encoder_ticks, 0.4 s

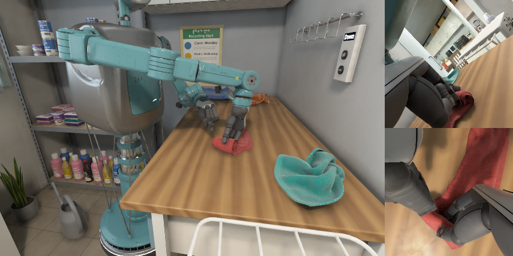R joints 87 -7 -97 36 81 -90 -31, 538 -84 868, -20 -75 -63, 16 61 -78, 6, tips 15 34 125, 21 56 125, 4 55 125. L joints 27 17 -50 115 4 -44 23, 473 -51 898, 42 -37 -83, -63 54 -56, 0, tips 21 -44 80, 17 -47 124, 6 -43 75. Torso joints 293. Base. Camera 707 -697 1163, -41 84 -36, 90 43 -2
3037,1965,939,2454,2973,1028,1701,6,15,34,125,21,56,125,4,55,125,2356,2247,1479,3356,2096,1544,2314,0,21,-44,80,17,-47,124,6,-43,75,293,0,0,2048

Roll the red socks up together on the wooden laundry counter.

3039,1995,941,2503,2971,1026,1724,3,15,37,124,21,55,125,4,55,125,2358,2239,1477,3354,2092,1539,2314,0,21,-45,80,17,-48,125,6,-43,75,293,0,0,2048
